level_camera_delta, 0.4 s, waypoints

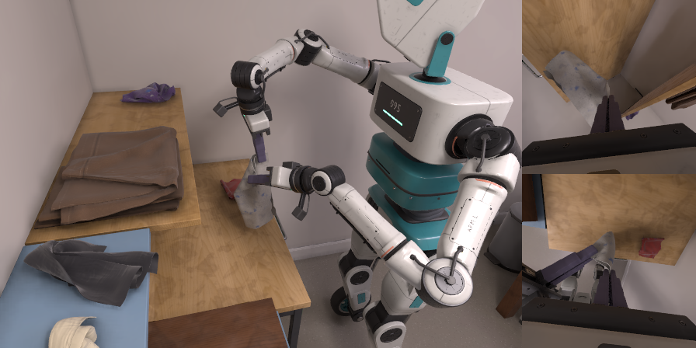R 13 495 838, 16 97 19, -29 -14 95, 3. L -7 542 786, -66 43 61, -74 -48 -46, 3. Base. Camera 1575, 1 55 83, 100 -3 0

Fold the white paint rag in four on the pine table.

R524507486491473504501 L529499482494502490501 B500500500
